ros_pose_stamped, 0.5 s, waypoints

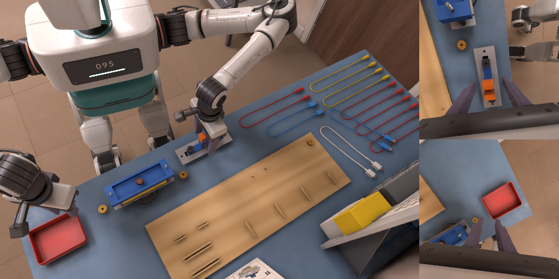R 479 -187 133, 0 0 -100, -47 -89 0, 32. L 359 232 48, 0 0 -100, -98 -19 0, 72. Base. Camera 759 33 923, -40 22 -89, 34 94 8
right_pose: {position: {x: 0.4791, y: -0.1874, z: 0.1335}, orientation: {x: -0.971, y: 0.240, z: 0.002, w: 0.002}}
right_gripper: {position: 0.0324}
left_pose: {position: {x: 0.3585, y: 0.2324, z: 0.0482}, orientation: {x: -0.770, y: 0.638, z: 0.000, w: 0.001}}
left_gripper: {position: 0.0722}
base: {forward: 0.0000, left: 0.0000, turn_left: 0.000}

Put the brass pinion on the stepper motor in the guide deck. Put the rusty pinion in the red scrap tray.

right_pose: {position: {x: 0.4525, y: -0.0502, z: 0.1365}, orientation: {x: -1.000, y: -0.003, z: 0.000, w: 0.002}}
left_pose: {position: {x: 0.3597, y: 0.2373, z: 0.1121}, orientation: {x: -0.767, y: 0.641, z: 0.001, w: 0.005}}
base: {forward: -0.0001, left: 0.0000, turn_left: 0.000}
